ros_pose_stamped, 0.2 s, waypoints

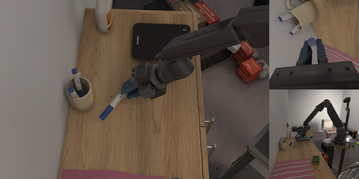R 432 230 144, 49 57 -66, -60 -33 -73, 15. Camera 97 518 931, 36 -34 -87, -68 -74 0
pose: {position: {x: 0.4321, y: 0.2301, z: 0.1445}, orientation: {x: -0.811, y: 0.416, z: -0.097, w: 0.401}}
gripper: {position: 0.0155}

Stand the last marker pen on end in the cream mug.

pose: {position: {x: 0.4708, y: 0.2490, z: 0.1934}, orientation: {x: -0.906, y: 0.080, z: -0.227, w: 0.348}}
gripper: {position: 0.0005}
